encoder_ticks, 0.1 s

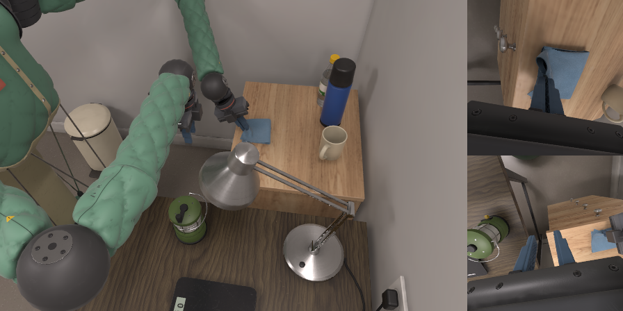R joints 93 26 -100 119 87 -81 93, 599 48 973, 0 -1 -100, 0 100 -1, 30. L joints 75 55 -104 116 41 -63 -10, 725 255 789, 45 2 -89, 89 4 45, 3. Torso joints 701. Camera 863 -567 1736, -13 58 -80, 99 16 -5
3103,2344,907,3397,3039,1126,3101,30,2901,2670,869,3369,2519,1326,1931,3,701

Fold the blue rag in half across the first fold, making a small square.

3103,2344,907,3397,3039,1126,3101,30,2899,2666,869,3367,2517,1326,1933,13,701
